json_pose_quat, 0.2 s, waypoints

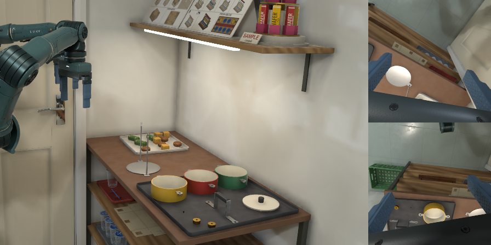R 288 -301 409, 0 0 -100, 0 100 0, 110. L 478 43 390, 0 0 -100, 0 100 0, 110. Base. Camera -506 -1496 725, 71 66 -26, 69 -72 5
{"right": {"position": [0.288, -0.301, 0.409], "rotation": [0.001, 0.001, 1.000, 0.000], "gripper": 0.110}, "left": {"position": [0.478, 0.043, 0.390], "rotation": [0.001, -0.001, 1.000, 0.000], "gripper": 0.110}, "base": [0.000, 0.000, 0.000]}

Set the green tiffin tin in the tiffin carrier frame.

{"right": {"rotation": [0.000, 0.001, 1.000, 0.000]}, "left": {"position": [0.479, 0.044, 0.390], "rotation": [0.000, -0.001, 1.000, 0.000]}, "base": [0.021, 0.009, -0.066]}
